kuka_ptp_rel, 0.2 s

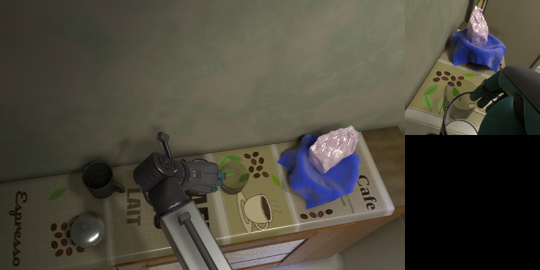R joints 25 94 240 138 97 -58, 652 -439 1035, 18 -28 -94, -82 -57 1, 73, tips 15 1 123, 21 89 123, 4 88 123, -12 85 120, -28 86 105. Torso joints 668. Camera 460 -65 1982, 23 -43 -87, -83 -56 6

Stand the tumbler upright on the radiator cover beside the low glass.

PTP_REL {A1 -1.11, A2 -2.44, A3 10.5, A4 0.22, A5 -1.09, A6 2.46}
GRIP(57.8)
